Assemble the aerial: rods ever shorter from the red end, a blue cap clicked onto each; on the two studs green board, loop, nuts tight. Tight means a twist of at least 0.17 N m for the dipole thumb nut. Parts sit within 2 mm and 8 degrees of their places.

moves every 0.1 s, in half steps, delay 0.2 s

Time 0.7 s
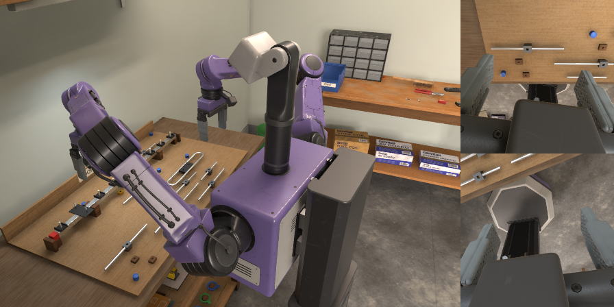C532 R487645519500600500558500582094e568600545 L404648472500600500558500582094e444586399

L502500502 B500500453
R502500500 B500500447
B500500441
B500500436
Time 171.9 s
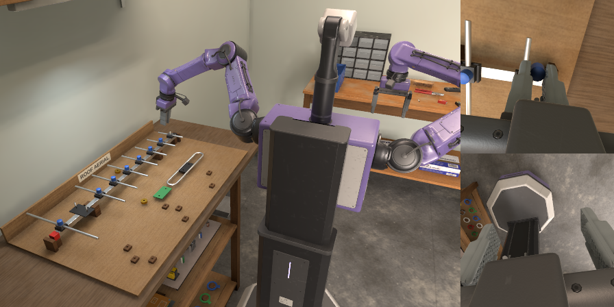C532 R645645553500600500591500459094e686600480 L427688622481598509540499592016e506596582

hold
hold
hold
hold
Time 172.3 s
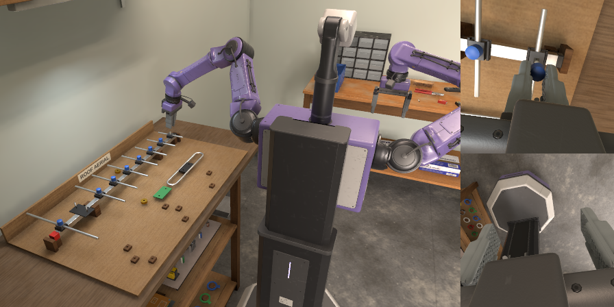C532 R645645553500600500591500459094e686600480 L431688618481598508540500592016e508594581

L500508500
L500518500
L500530500500500502500
L498538500
L498538500
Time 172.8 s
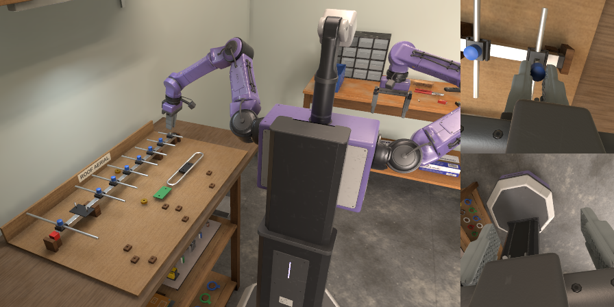C532 R645645553500600500591500459094e686600480 L431691618481598508540500592016e508595582

L498536500
L500536502
L498536502
L498532500
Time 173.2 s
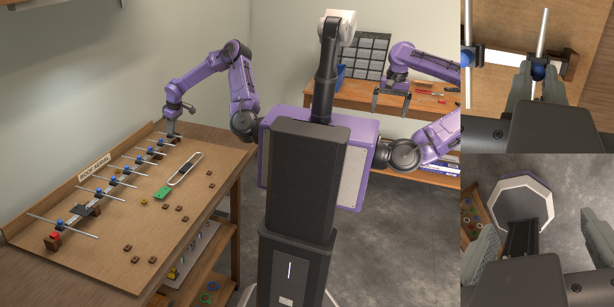C532 R645645553500600500591500459094e686600480 L431696618480598508540500592016e506598583

L498532500
hold
L498528500
L498518500
L500508500
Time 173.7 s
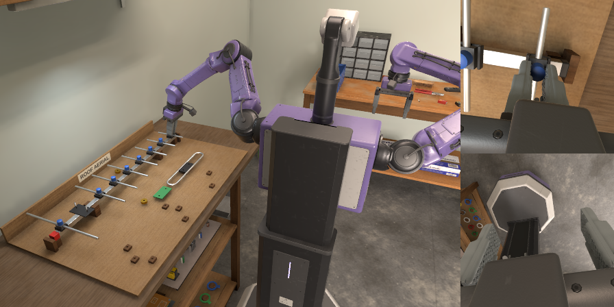C532 R646645552499600501591501459094e686600480 L431697618478597510540500592016e506598584

L500498500
L500490500
L500488500
hold
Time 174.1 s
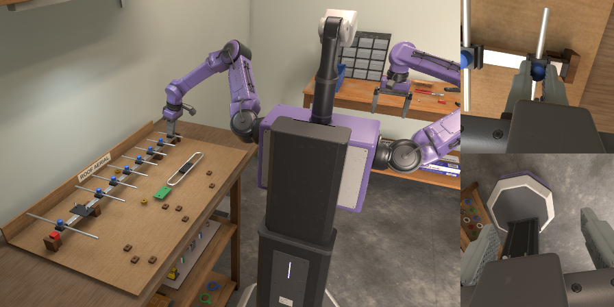C532 R645645553500600500591500459094e686600480 L431697618480598508540500592016e506597583

L502492500
hold
hold
L500504500
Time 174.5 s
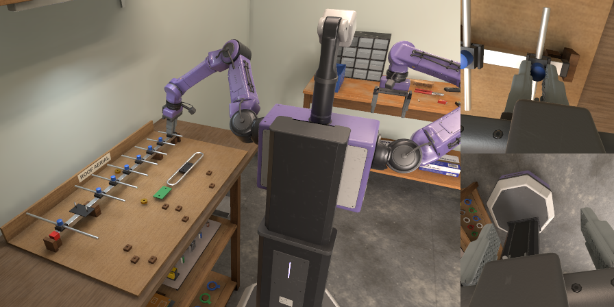C532 R645644553500600500591500459094e686600480 L431695618480598508540500592016e506597583

L500508500
L502508500
L502504500500500500511
hold
hold
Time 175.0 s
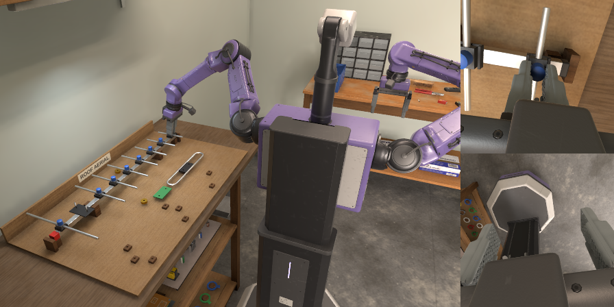C532 R645645553500600500591500459094e686600480 L431697618480598508540500592016e506597583

hold
L500496500
L500478500e510494497
L500458498e515486493
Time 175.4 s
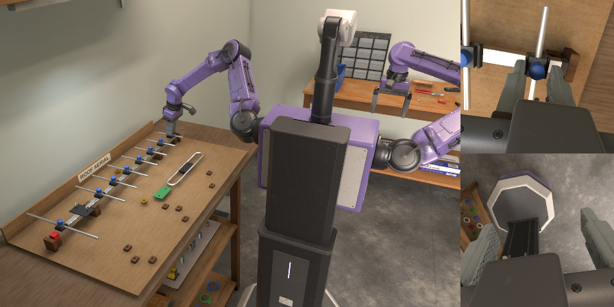C532 R645645553500600500591500459094e686600480 L431697618480598508540500592027e506597583

L500446498e519482488
L500448498e515482487
L500464500e509488491
Le506494496
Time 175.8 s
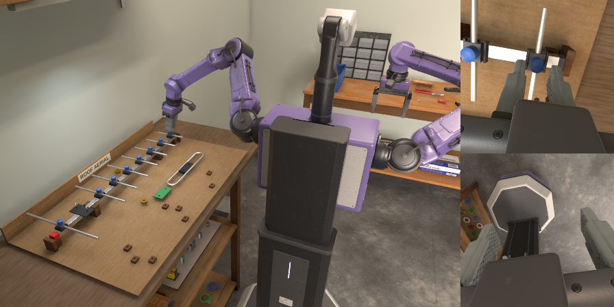C532 R645645553500600500591500459094e686600480 L431689618480598509540500592027e508595581

hold
hold
hold
B499500501
B493500509
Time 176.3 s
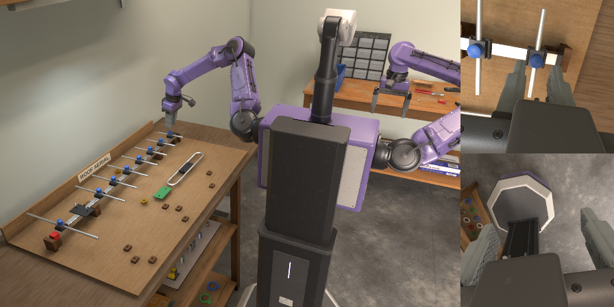C532 R645645553500600500591500459094e686600480 L431687618480598508540500592027e509594581

B483500525
L496498496 B470499546
R494496494 L491498491502500500500 B460497565
B453496575
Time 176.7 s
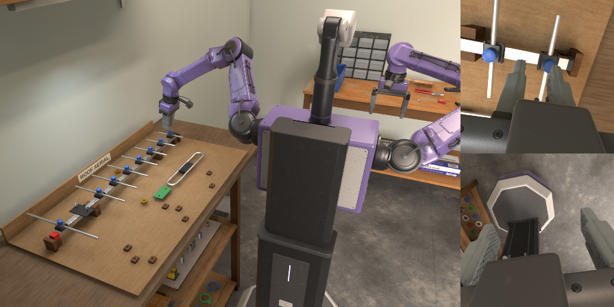C532 R640645552499600500593500464094e683600481 L423687607479598507536501593027e502594573

B451496576
R500500500 L502500498 B453496571
B458496564
R504502502 L504498502 B467497550
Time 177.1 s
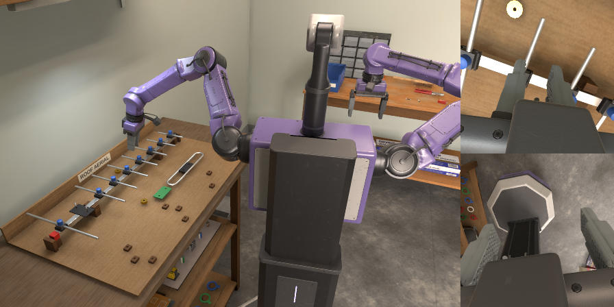C532 R617644547500600500599500483094e675599487 L394687557479598504517500599027e479594540

B479498531
L503500508
R507504507 L505500512
hold
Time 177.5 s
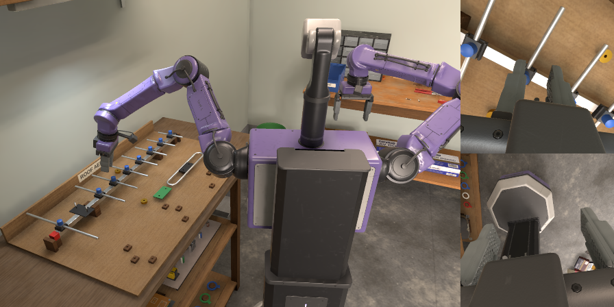C532 R607644542500600501600500493094e671599489 L384687529479598502506499600027e470594522

hold
hold
hold
hold
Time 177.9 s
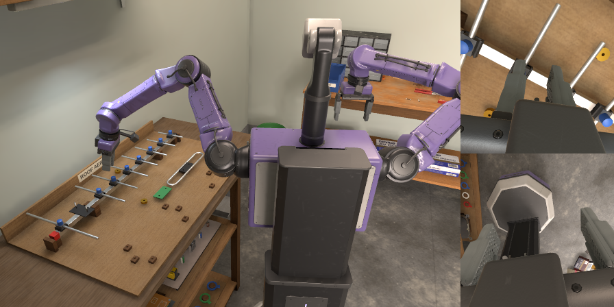C532 R608645543500600500600500493094e671600489 L385687531478598502507500600027e471594523

hold
L508500499500494500500 B500500500
L518500495500488498500
L536502493500476496500
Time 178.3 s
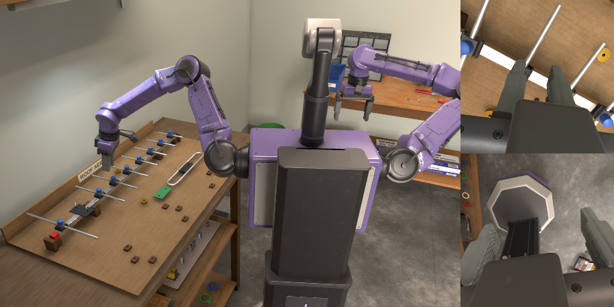C532 R608645544500600500600500493094e671600489 L385687532478598501506500600027e471594523

L550502492500466494500
L561502491501458492500
L565502491501454492527
L567502489501454490500
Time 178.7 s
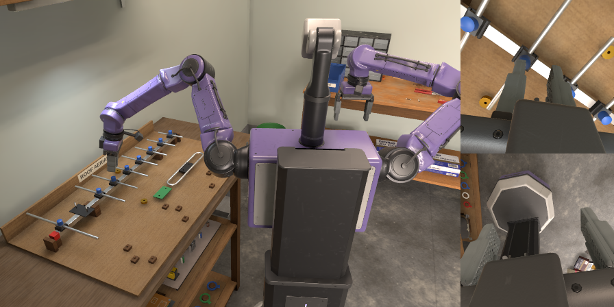C532 R608645543500600500600500493094e671600489 L392687530481598498489500599027e477593525

L565502489501454492500
L565502491503454492500e545500508
L565502491503454492500
L565502491503454492500
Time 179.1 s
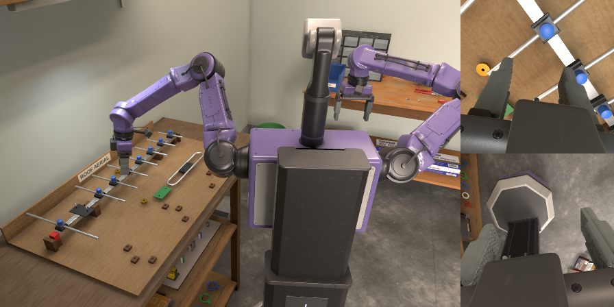C532 R608645543500600500600500493094e671600489 L404688528486599495463500593054e484593526

L565502491503454492500
L566504493505454492500
L566506493506454494500
L566510493506454494500
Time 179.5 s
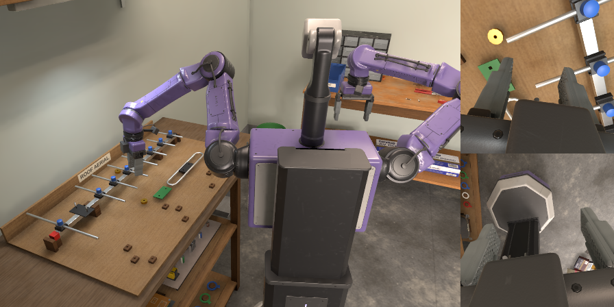C532 R608645543500600500600500493094e671600489 L415688527492600494439500579054e492592526

L566514493506454494500e542498497
L566522493507454493500e536500497
L564532493507456493500
L558550493506460496500
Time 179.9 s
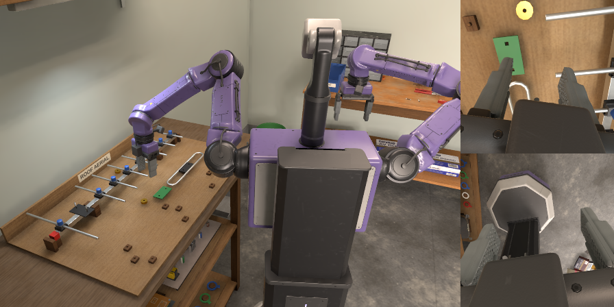C532 R608645543500600500600500493094e671600489 L426690526497600497420500560054e499591525

L548564494506466496500
L532562495504478498500
L518550497502488498500
L506528498500496500500
